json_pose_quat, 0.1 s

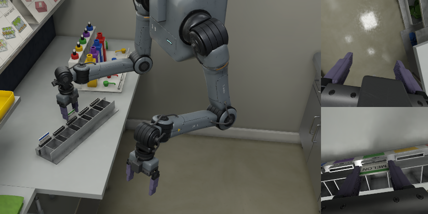R 439 -259 89, -1 1 -100, -84 -54 0, 59. L 343 352 165, 16 7 -99, 42 -91 0, 94. Base. Camera 693 1194 1183, -36 -72 -60, -90 44 1
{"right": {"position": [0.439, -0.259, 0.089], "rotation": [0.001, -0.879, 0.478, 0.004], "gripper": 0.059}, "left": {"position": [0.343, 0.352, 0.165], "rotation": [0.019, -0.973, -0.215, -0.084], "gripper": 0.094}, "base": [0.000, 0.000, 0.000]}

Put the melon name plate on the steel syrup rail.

{"right": {"position": [0.439, -0.261, 0.088], "rotation": [0.001, -0.878, 0.478, 0.004], "gripper": 0.049}}
